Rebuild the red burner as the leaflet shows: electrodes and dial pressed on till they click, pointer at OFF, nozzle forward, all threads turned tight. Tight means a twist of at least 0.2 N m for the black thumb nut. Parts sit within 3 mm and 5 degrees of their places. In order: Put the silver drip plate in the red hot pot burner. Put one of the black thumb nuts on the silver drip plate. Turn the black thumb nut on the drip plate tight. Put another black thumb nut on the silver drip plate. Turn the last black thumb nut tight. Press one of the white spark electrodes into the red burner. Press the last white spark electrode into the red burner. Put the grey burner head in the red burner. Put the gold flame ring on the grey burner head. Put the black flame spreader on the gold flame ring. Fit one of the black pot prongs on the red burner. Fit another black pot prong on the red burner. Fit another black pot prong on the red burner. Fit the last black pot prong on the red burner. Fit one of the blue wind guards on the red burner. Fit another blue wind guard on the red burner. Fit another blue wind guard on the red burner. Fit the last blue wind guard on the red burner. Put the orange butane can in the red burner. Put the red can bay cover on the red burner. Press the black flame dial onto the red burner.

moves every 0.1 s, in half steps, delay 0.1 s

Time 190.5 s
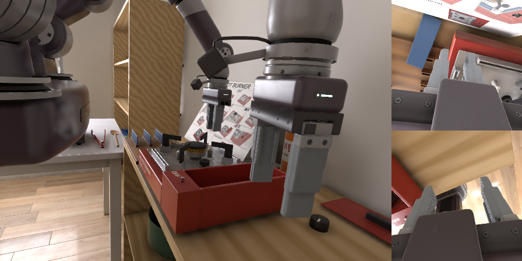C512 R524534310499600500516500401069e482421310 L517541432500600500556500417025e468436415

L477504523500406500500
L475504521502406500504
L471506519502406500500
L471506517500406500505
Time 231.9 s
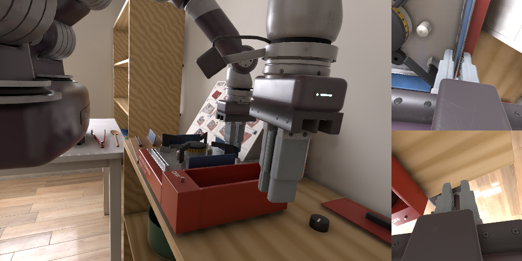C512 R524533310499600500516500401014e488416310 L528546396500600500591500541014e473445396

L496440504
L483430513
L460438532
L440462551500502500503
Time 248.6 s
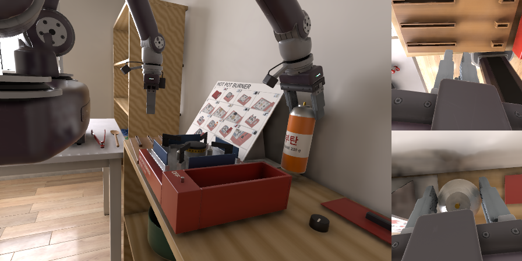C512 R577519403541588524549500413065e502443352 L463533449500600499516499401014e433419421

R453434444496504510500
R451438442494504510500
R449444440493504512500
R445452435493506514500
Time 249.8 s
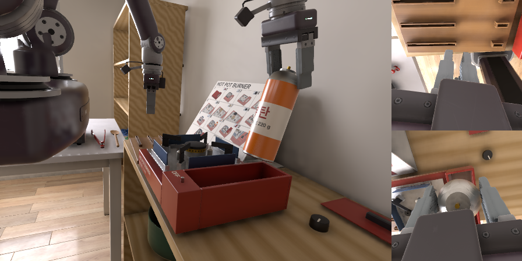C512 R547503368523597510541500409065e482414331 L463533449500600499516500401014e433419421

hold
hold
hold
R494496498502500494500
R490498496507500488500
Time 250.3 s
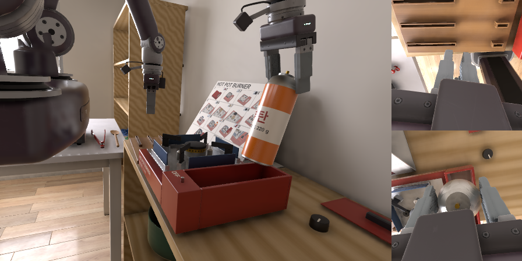C512 R547505368523597510541500409065e482414331 L462533449500600500516500401014e433419421

R486502493509500484500
R484506491507500484500
R490510494504500490500
R494516496
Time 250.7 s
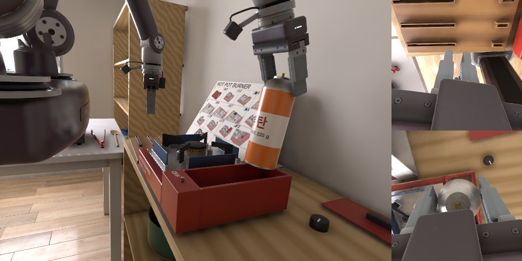C512 R545506367534593515541500409065e477412329 L462533449500600499516500401014e433419421

R498516498
R498512498498500500500
R498504498
hold
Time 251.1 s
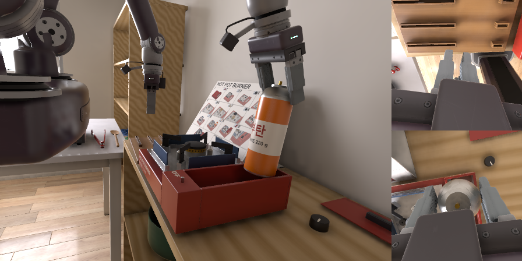C512 R545510367535592516541500409065e478413329 L463533449500600499516500401014e433419421

hold
hold
R498510498
R498526498
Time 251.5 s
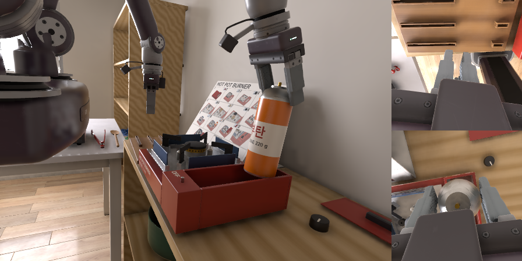C512 R545510367535592515541500409065e479413329 L462533449500600500516500401014e433419421

R498544498
R498556498
R496550500
R494538498
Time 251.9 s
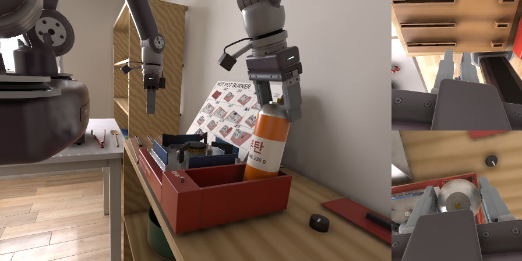C512 R545520367535592516541500409065e483417332 L463533449500600500516500401014e433419421

R490524496
R484514493
R473510487
R461512482
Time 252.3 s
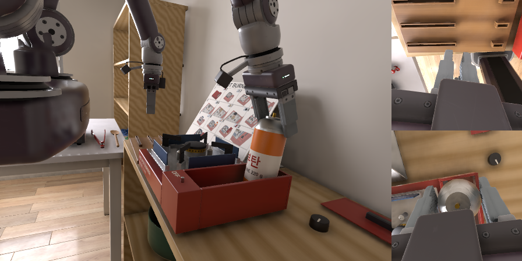C512 R544526366536592516541500409065e485419334 L462533449500600500516500401014e433419421

R459512480 L500500498
R457510478498500504500
R449512476496500510500
R447516476493500514500
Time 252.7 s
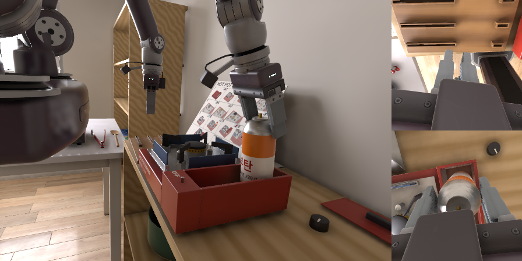C512 R536526363536592516541500409065e480417331 L462533449500600499516499401014e434419421

R449518476491500520500
R451520478489500524500
R459518482491500522500
R467514484493500518500
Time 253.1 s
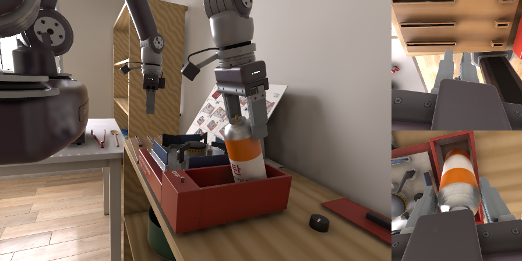C512 R525527358526596511541500409065e478414330 L462533449500600500516500401014e434419421

R480510491495500512500
hold
hold
hold
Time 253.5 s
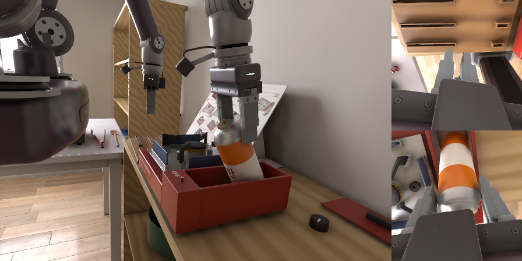C512 R521528356518598508541500409065e478414330 L462533449500600500516500401014e434419421

R486508493498500506500
R473514487495500514500
R459522482491500520500
R453528480489500522500
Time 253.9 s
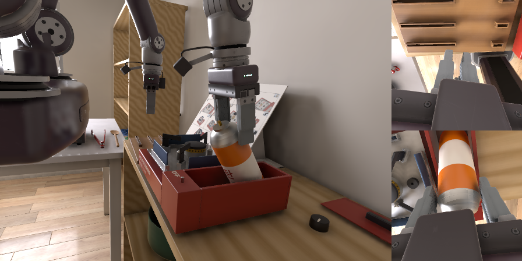C512 R519529355514599506541500409065e479414330 L462533449500600500516500401014e434419421

R465534484491500522500e531516519 Le500502500
R480538491493500518500
R498536498495500512500
R510532502498500506500
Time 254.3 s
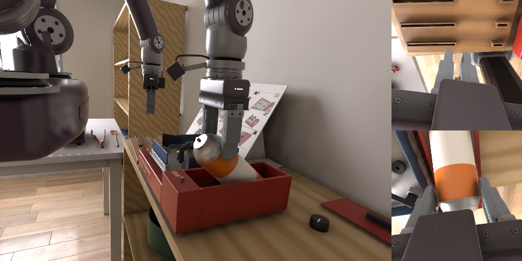C512 R512536352500600499541500409065e484417334 L462533449500600500516500401014e433419421

R512528503500500504500
R508524502500500502500
R504522502
R504520502
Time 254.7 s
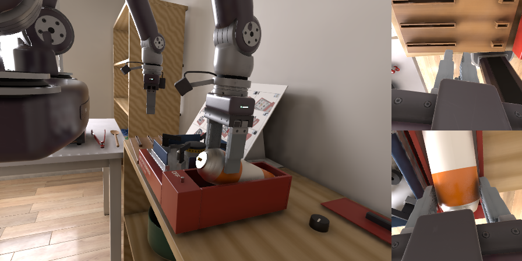C512 R514542353497600499541500409065e489422337 L463533449500600500516500401014e433419421

R502516500
R504514500
R506508502
R506502502
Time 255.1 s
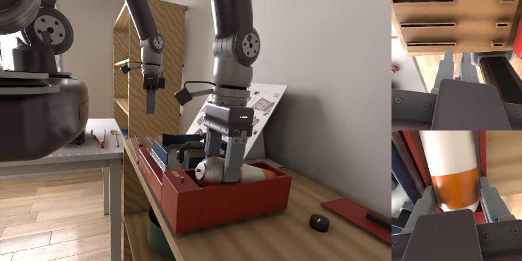C512 R514546353497600498541500409065e492425339 L462533449500600500516500401014e433419421

R506500502500500500500
hold
R506500502500500500510
R506500502500500500507
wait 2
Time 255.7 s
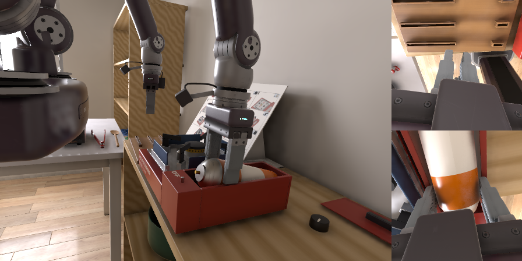C512 R514547353496600498541500409065e492426339 L462533449500600500516500401014e433419421

hold
hold
R502502500500500500500
hold
R500500498
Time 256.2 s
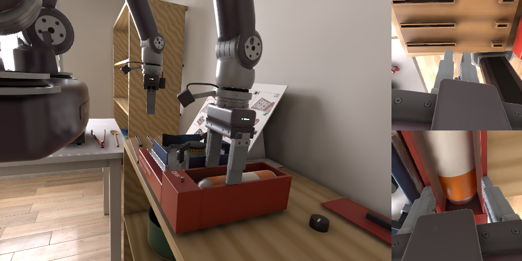C512 R515547353496600498541500409072e492426339 L463533449500600500516500401014e433419421

R500494498
R500486498
R498480498
R496482498
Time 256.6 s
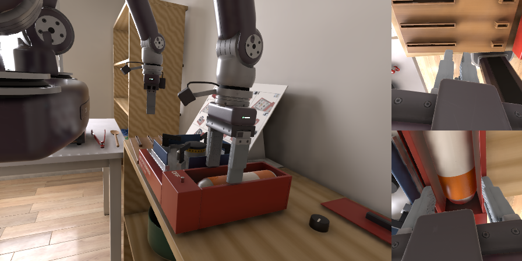C512 R515545353496600498541500409072e492425338 L463533449500600499516500401014e433419421

R498488500
hold
hold
hold
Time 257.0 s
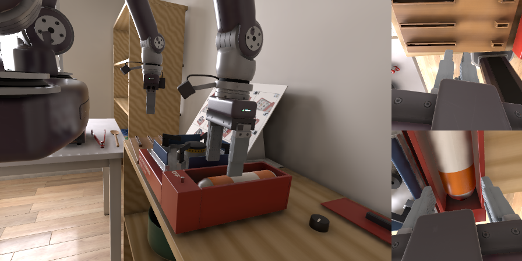C512 R515543354496600498541500409072e490423338 L462533449500600500516500401014e433419421

R488500493502500498494
R477502487502500498484
R469506485500500498500
R465506484500500496491
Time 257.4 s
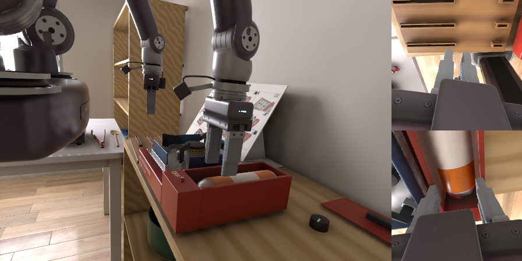C512 R513544352497600499541500409056e489423337 L463533449500600499516500401014e433419421

R461506482502500496500
R465508482
R477514487
R490520494
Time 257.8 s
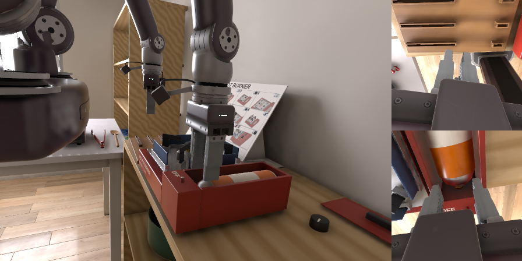C512 R505545349500600500541500409047e487422337 L462533449500600499516500401014e433419421

R496524498500500500500
R500524500
R500518500
R502510500
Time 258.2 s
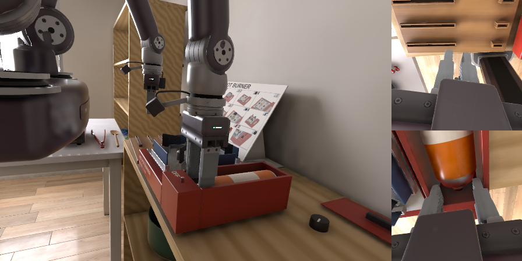C512 R504551348499600499541500409047e490426339 L463533449500600500516500401014e433419421

R504504500
R506500500500500500497
R504494500500500500509
R502486500500500498490
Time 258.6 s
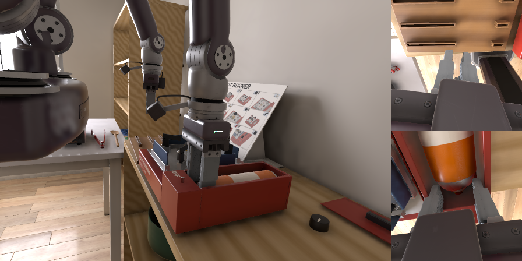C512 R504552349499600499541500409046e491427339 L462533449500600500516500401014e433419421

R498474500
R498466498500500500509
R498468498
R500476498
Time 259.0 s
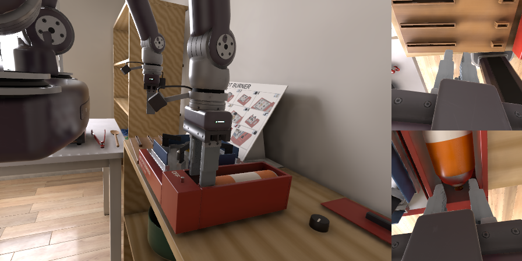C512 R505547349500600500541500409045e488423337 L463533449500600500516500401014e433419421

R500488500
hold
hold
R498498498
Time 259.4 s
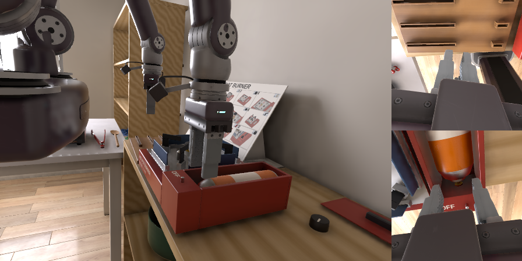C512 R505544349500600499541500409046e486421336 L463533449500600499516500401014e433419421

hold
hold
hold
R502486498
R510476498502500500504
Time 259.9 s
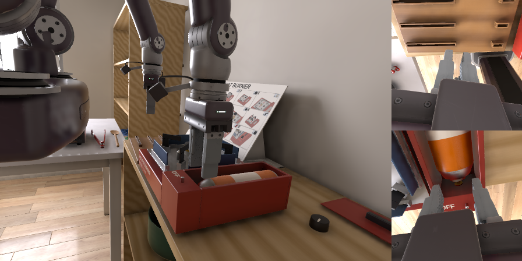C512 R505544349500600499541500409046e486421336 L462533449500600500516500401014e433419421

R538478498502500496500
R570488497502500494505
R598498498502500492500
R614502497504500490504
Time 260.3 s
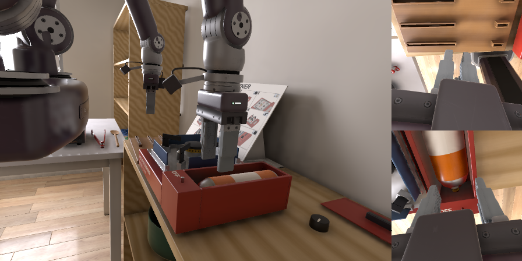C512 R513540349502600501541500409054e487419333 L462533449500600500516500401014e433419421

R618504497504500490500
R618504497505500488504
R618504497505500488500
R618504497505500488504
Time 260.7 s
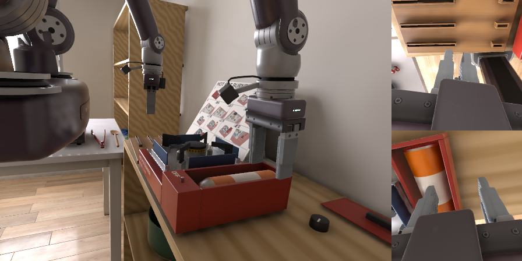C512 R539541349508600504541501409062e498426331 L463533449500600500516500401014e433419421

R620504497505500488500
R620504497505500488505
R620504497505500486500
R618506497505500486504
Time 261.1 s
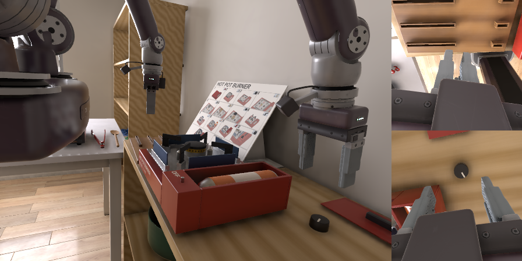C512 R566542348515599508541501409071e509437329 L463533449500600500516500401014e433419421

R610512499505500488500
R600522499505502488500
R574542499
R544554500502500494500
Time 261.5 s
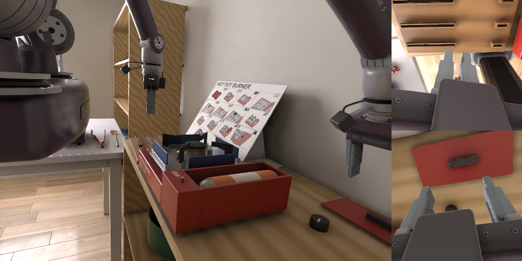C512 R590545348522597511541501409075e519454327 L463533449500600500516500401014e433419421

R520548501
R506534500
R500516500
hold
